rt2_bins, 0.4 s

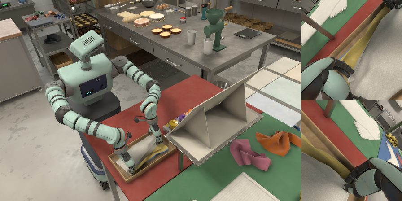R 730 -113 870, -14 0 -99, 99 -1 -14, 0, tips 13 34 104, 18 45 105, 3 46 104. L 649 92 877, -34 -3 -94, -94 -7 34, 60, tips 12 -3 104, 18 -76 105, 3 -76 105. Base. Camera 1368 -371 1828, -66 43 -62, 59 80 -7

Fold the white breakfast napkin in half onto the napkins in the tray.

0 128 128 128 128 128 128 255 128 128 128 128 128 128 128 128 128 126 127 128 128 128 128 66 128 127 128 128 128 128 128 129 128 128 128 128
